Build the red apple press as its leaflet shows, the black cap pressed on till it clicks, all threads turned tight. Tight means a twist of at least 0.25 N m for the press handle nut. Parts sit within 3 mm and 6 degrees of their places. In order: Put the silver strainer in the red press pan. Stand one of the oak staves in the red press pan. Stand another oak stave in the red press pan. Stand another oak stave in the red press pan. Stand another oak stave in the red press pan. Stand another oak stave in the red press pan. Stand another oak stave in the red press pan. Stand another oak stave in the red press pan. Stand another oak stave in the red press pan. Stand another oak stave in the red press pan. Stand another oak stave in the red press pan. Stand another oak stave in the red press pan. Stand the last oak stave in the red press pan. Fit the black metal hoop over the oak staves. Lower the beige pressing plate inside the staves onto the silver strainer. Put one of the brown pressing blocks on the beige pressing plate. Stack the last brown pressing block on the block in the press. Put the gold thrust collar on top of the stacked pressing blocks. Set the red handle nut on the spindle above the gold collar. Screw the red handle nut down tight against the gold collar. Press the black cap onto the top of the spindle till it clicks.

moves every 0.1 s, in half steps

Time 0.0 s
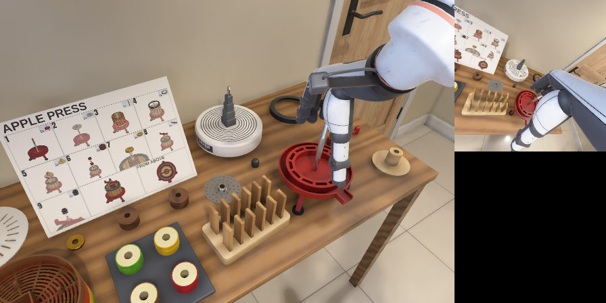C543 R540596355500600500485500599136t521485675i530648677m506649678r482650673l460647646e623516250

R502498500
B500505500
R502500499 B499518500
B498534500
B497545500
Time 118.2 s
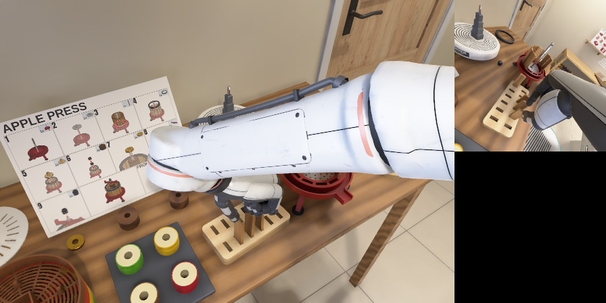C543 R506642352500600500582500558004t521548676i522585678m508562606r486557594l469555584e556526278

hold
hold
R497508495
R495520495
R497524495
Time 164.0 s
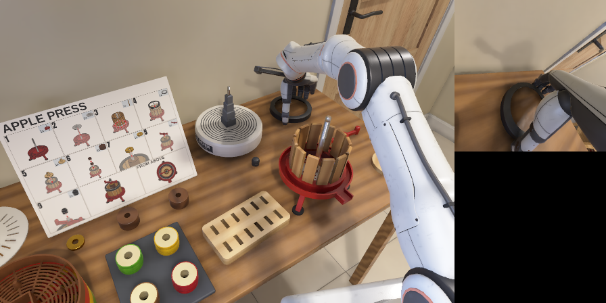C543 R559675492506600497537500593136t521482672i530657671m506657671r482655670l460652642e561570366

Ri499490504r500498501l500498501
Rt500511503i499489504m500497502
Rt500512503i499488504r500498501l500499501
R501496496
R501486496
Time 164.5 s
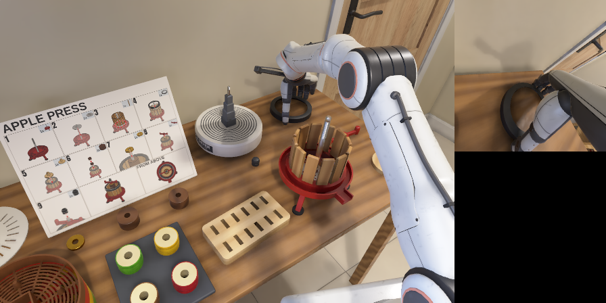C543 R559675492506600497537500593136t521482673i530657672m506656673r482653671l460650644e561570366

R500464498
R500438498
R500410498
R501398496
R501394488500502500500
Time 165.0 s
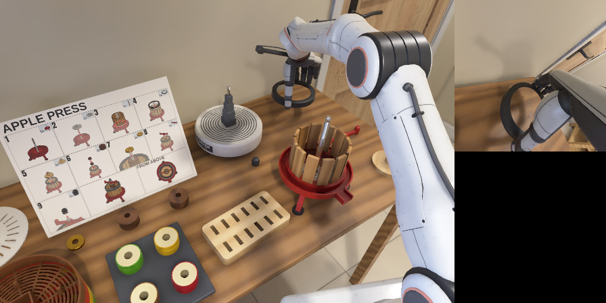C543 R560655491506600498538500593136t521483673i530657672m506656673r482652671l460650644e562562362

R499404469500504500500i499486505m500497501l500499500
R500412442500506500500
R499416419500508500500
R501420405498508500500
R502428400496508499500
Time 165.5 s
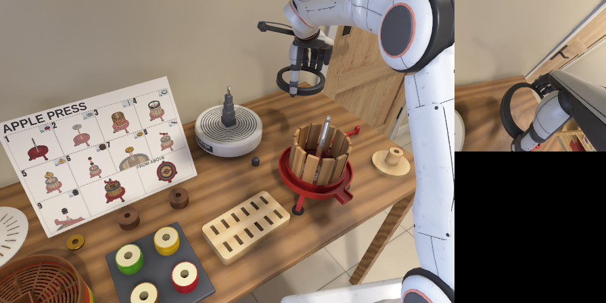C543 R559632472506600499543499590136t521483673i530658672m506656673r482652671l460649644e563540345

R501436397496508499500
R500438393498510501500
R500438391498510501500
R500444391496508499500
R501448389494508499500
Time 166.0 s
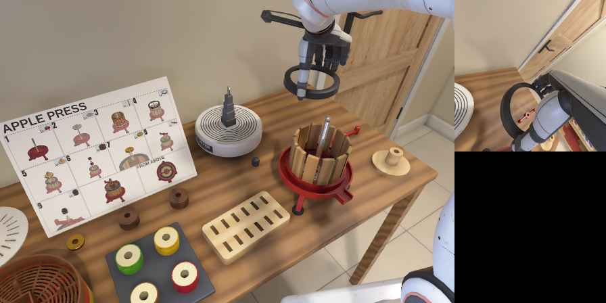C543 R559616443506600499551498586136t521483673i530658672m506656673r482652671l460649644e565523319

R501450389496508499500
R499452386496508499500
R500458385496510501500
R502466385496508501500
R501476387496508499500
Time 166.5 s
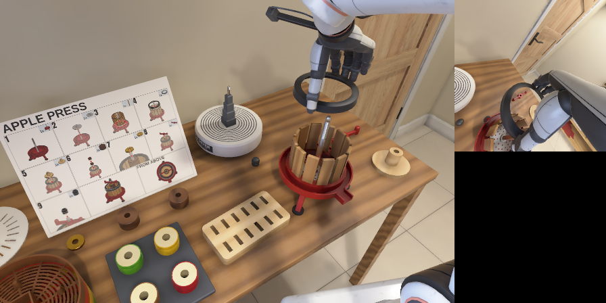C543 R559606412505600498558498582136t521483673i530658672m506656673r482652671l460649644e571516290

R499494403496508499500
R501516428i499484505
R501546463494502500500
R501566486
R500574500
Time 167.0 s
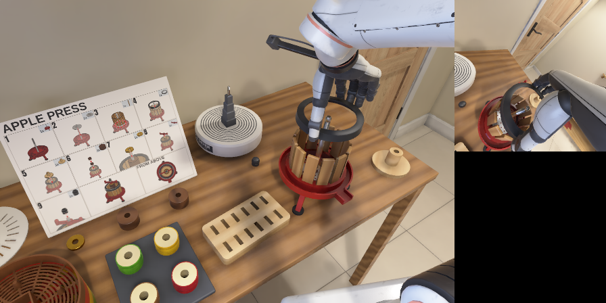C543 R559616399505600496560500580136t521483673i530658672m506656673r482652671l460649644e574516280

R500572500
R500550498500502500500
R502526499
R502514500
R500508500
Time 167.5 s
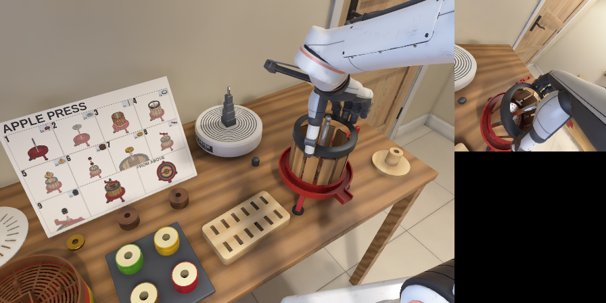C543 R559627399505600496561500579136t521483673i530658672m506656673r482652671l460649644e572516286

R500504498
Rt499510502m501498500
hold
hold
R499498496502500499500
R498498493
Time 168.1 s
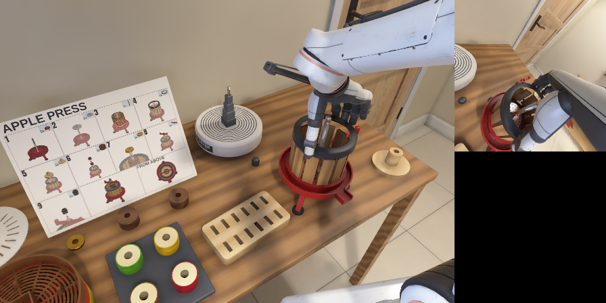C543 R559628399506600496561499579136t521483673i530657672m506656673r482652671l460649644e572516286

R500500494
R500502498500500498500
R500508498
R500512498i500483505
R500514498500504500500
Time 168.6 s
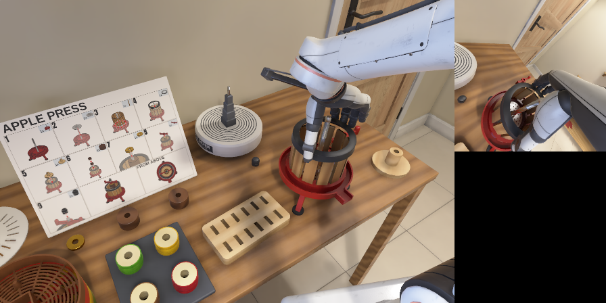C543 R559630398507600497561498579136t521483673i530657672m506656673r482652671l460649644e572516286

R502512500500508500500
R502508500500512500500
R500506500500516500500
R500508500502518500500t503511502i498484505
R500510500502518500500
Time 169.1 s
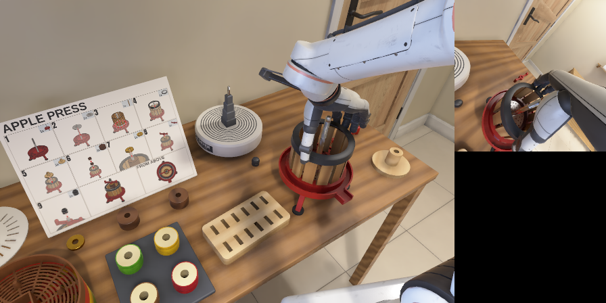C543 R559632399506600497570498571136t518483673i531656672m507656673r482652671l460649644e570516291

R500508498500518500500
R500506498498514500500t505510502m499498500
R500502498
R502500499500500500500t506510502i497484504
hold
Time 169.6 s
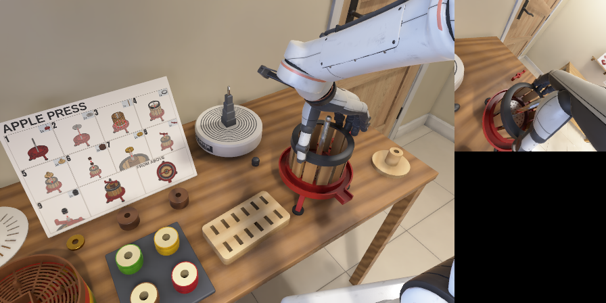C543 R559633398506600496575499566136t520483673i530657672m506656673r482652671l460649644e569516293

R500500498500500500500t505510502i498483505
hold
hold
R500502500499494498500
R500506500497486497500
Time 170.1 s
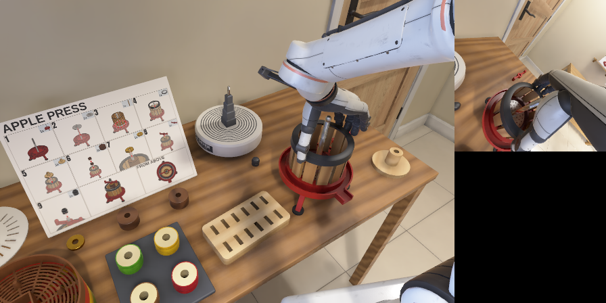C543 R559633398506600495573499569136t522483673i529657672m505656673r482652671l460649644e569516293

R500506498496484499500
R500504498500482500500t499510502
R500504498502482499500
R503504497500484498500t496510502i500482506
R503502497500492498500
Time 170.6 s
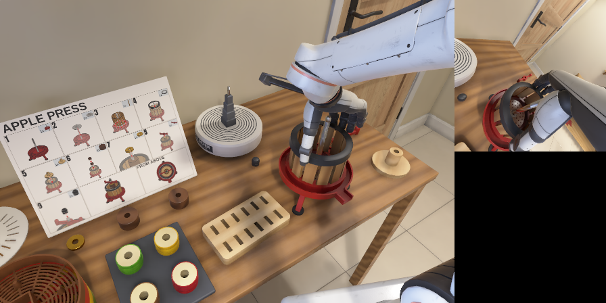C543 R558633398507600494561500579136t525483673i529657672m505656673r482652671l460649644e570516290

R502502499500502498500t495510501m501499500
R500502498
hold
Rt497509502i500484505
hold
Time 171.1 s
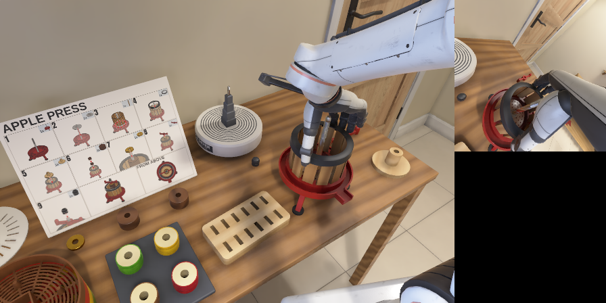C543 R558633398508600494562500578136t522483673i529657672m506656672r482652671l460649644e570516290

Ri500482505
R505500497502502500500
R505500497501504502500
R505500497502504500500
R502500499500506500500t499511502i500485504
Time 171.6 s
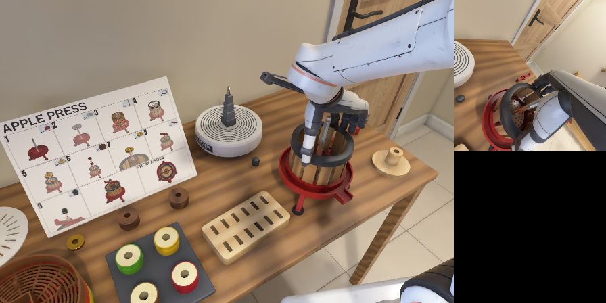C543 R559633398507600495565499576136t520481673i530655673m506655673r482652671l460649644e570516290

R500502498500502500500
hold
hold
R502502500
hold
Rt501510502i498484505
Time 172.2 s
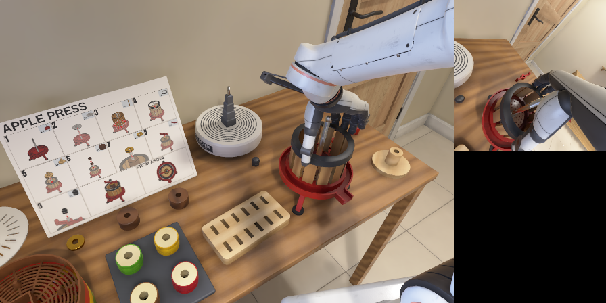C543 R559634398506600495565500576136t520482673i531656672m506656672r482652671l460649644e570516290

R502500500500498498500
R502500500500496498500
R501500502502494499500
R501500502502492499500
R502502500500492500500
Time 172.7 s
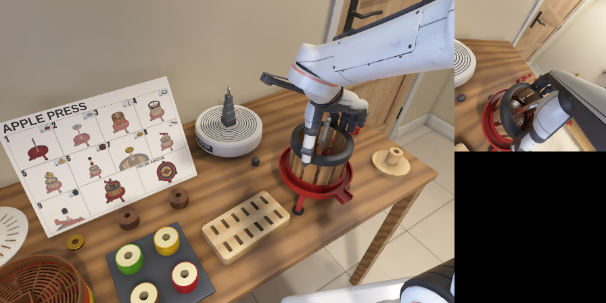C543 R559633398507600495562500579136t521482673i529656672m506656672r482652671l460649644e570516290

R502502500500496500500
R502502499502502499500
hold
hold
R502498500500500500500
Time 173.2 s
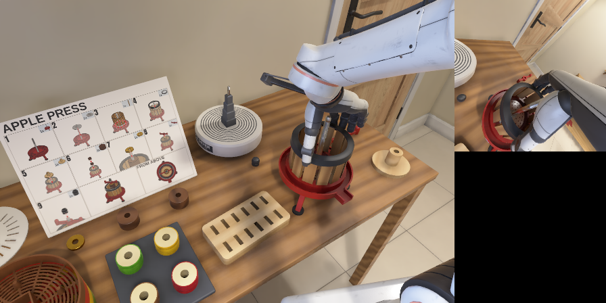C543 R559633398507600495562500578136t521482673i530656672m506656672r482652671l460649644e570516290

hold
hold
R500498498
hold
R502498500500500500500
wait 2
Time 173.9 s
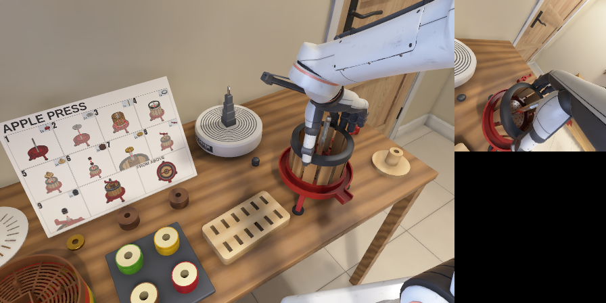C543 R559633399507600495562500578136t521482673i530656673m506656672r482652671l460649644e570516290

hold
Rt500507501i500490503
Rt500501500i500498501m500499500
Rt500499500i500501500m500501500r500501500l500501500
Rt500498499i500501499m500502499r500502499l500502499
R500500498t500498499i500501499m500503498r500503498l500502498
R500500498t500498498i500502498m500503497r500503498l500503498
Rt500496497i500504496m500503497r500504497l500504497
Rt500497498i500503497m500501499r500503498
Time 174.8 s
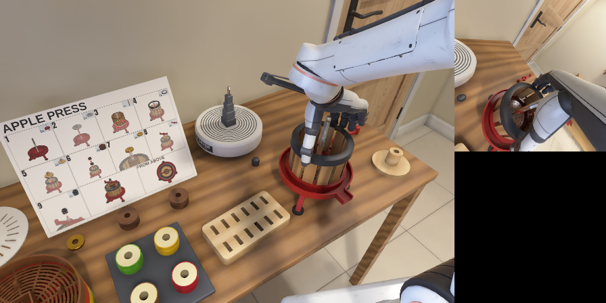C543 R559633399507600495562500578136t521478670i530660670m506659669r482656669l460653642e570516290

Rt500495498i500502500m500501501r500506496l500506496
Rt500496498i500500501m500501501
R502494499m500502501
R502482499t500498499
R500470498502500499500r500501500
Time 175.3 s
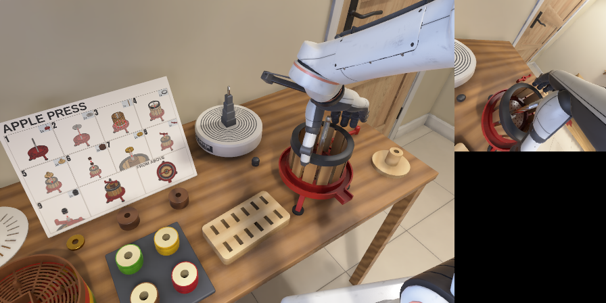C543 R559632399507600495562500578136t521472668i530661669m506662670r482662665l460659637e571516289

R500460498
R500450498500500500500
R502436499i500501500
R502428499
R500428500
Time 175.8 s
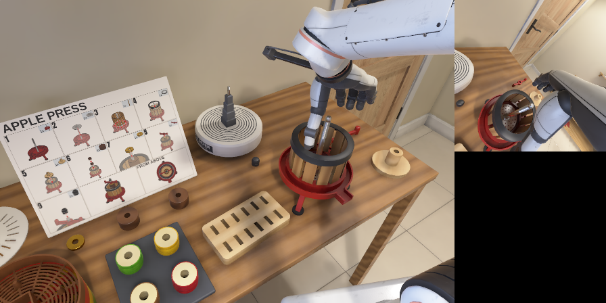C543 R559617398507600496562498578136t521471667i530662669m506662670r482663665l460659637e574516282

R500444500
R500468500
hold
hold
hold
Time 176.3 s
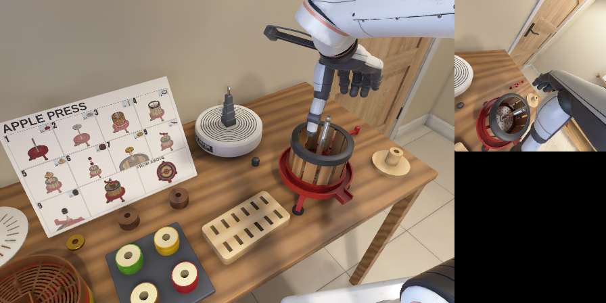C543 R559609398507600496562499578136t521471667i530662669m506662670r482663665l460659637e574516280

hold
hold
R502500500
hold
R502500500
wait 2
Ri500499500
Rt500502502i498497502m499486502r500495501
Rt500506504i495493504m500441493r500460504l501482510
Rt500511507i493489506m501413465r501410477l506435512
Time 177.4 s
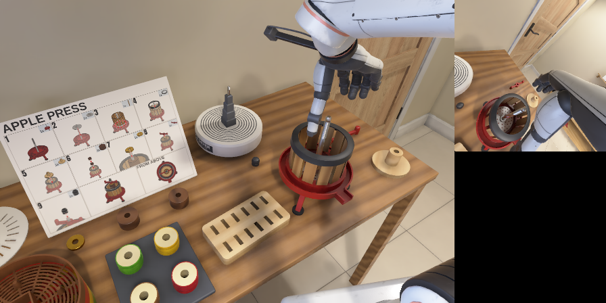C543 R559609399507600496562499578136t521473669i528659671m506638672r482650667l460655641e574516280

Rt500512506i494489505m503425444r503407443l510403478
Rm499462447r503442433l508422441
Rt501503501i497499500m500487473r502484460l505466439
Ri499500500m501497490r501498487l501495471
Rt500499500m501499495r501500497
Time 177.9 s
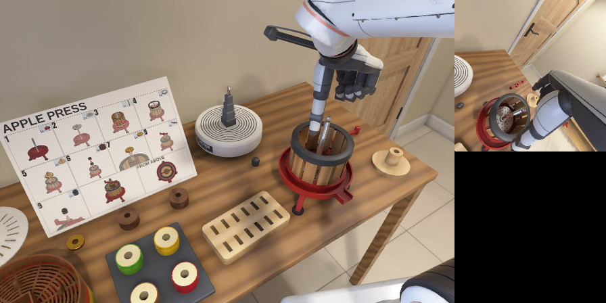C543 R559609399507600496562499578100t522484675i522648676m508562610r485557601l470554589e574516280

Rr501500497l501500497
Rt500503501i500497501r500501493l500501496
R519506505501496502500t500512502i500487502
R550518513503492505500t500516502i500482502
R580530520504488507500t500513500i500486500
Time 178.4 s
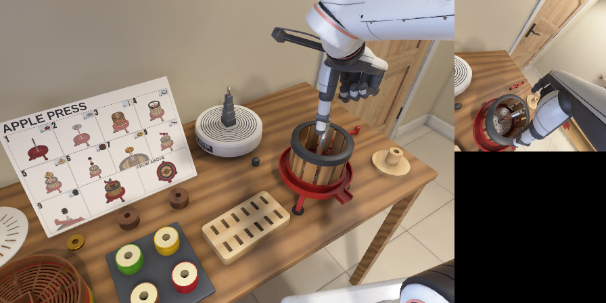C543 R564611400506600496560499580082t522495677i522635678m509562606r486557594l469555585e574516279

R599540527506486510500t500510500i500489500
R608546529508484510500t500510500i500488500
R613550528508482510500t500512500i500487500
R603546526508484510500t500510500i500488500
R585538523508488508500t500509500i500488500
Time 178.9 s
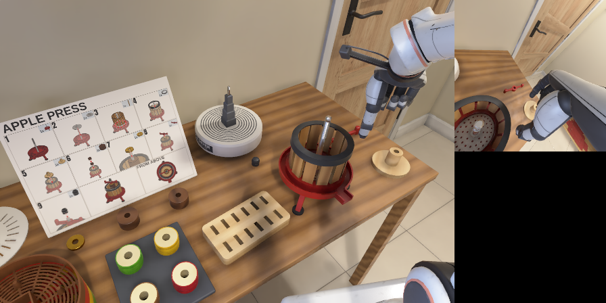C543 R591624409495600500546502589055t522513677i522616678m509562606r486557594l469555585e572516283

R576534519509490506500t500509500i500488500
R566532516507492506500t500509500i500495500
R560530515505492503500t500510500i500495500
R554528513505492503500t500499500i500499500
R550528513505492505500t500503499i500492499m500500498r500500499l501501498
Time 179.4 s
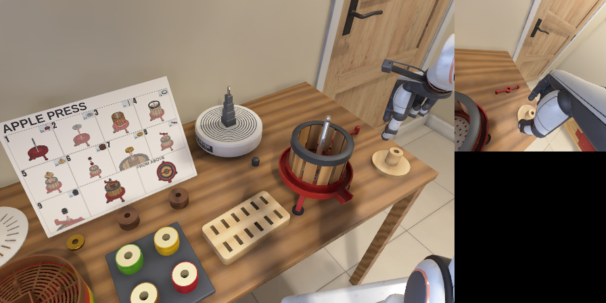C543 R608633414489599503538501593037t522525677i522605678m509562606r486557594l469555585e576516295

R550530514505492505500t499503500i499499500m500500499r500499500l501500500
R552536515503492505500t499506500i499500500m500500501
R554544515503492505500t500503500i500499500m500500501
R552550515504490507500t501508499i501491499m500500498r500501497l500501497
R547554512504490507500t500502500i499500500m500500501r500501500l500501500
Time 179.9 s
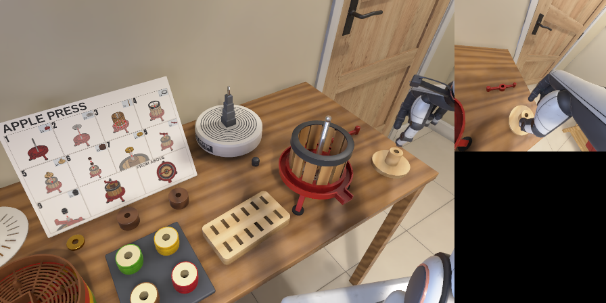C543 R622644418483598504529501596030t521530676i522600678m509562604r486557593l470555584e587520310

R533548508505492505500i499503500m500500501r500500501
R516536504
R502522500502498500500
R499512498t500499500
R499508498
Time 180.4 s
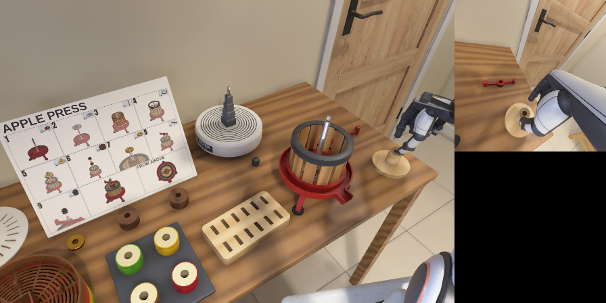C543 R626654419479598505525501597030t521530677i521603678m509562605r486557594l470556585e593524317

hold
hold
hold
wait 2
R499498498
R497498497
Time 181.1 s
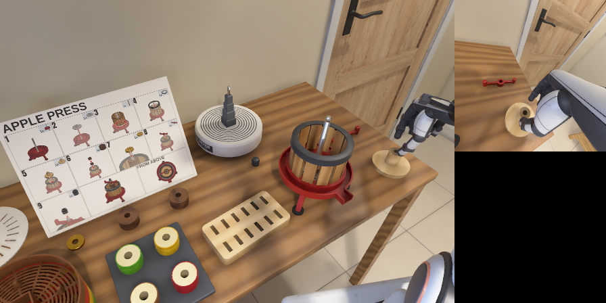C543 R626654419480598505525500597031t521530677i521603678m509562605r486557594l470556585e593524317

hold
hold
hold
R504512499
R506526500
R504530499
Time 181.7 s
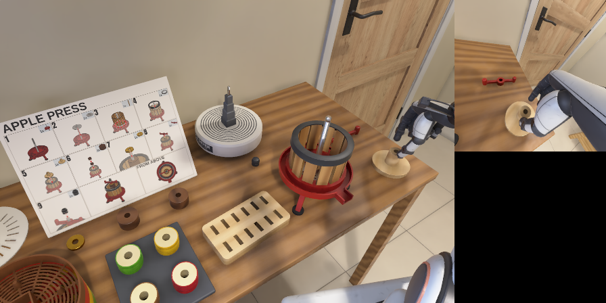C543 R626657419480598505525501597031t521530677i521603678m509562605r486557594l470556585e595525319

R502526499
R500524498
R499522498
R499512498
hold
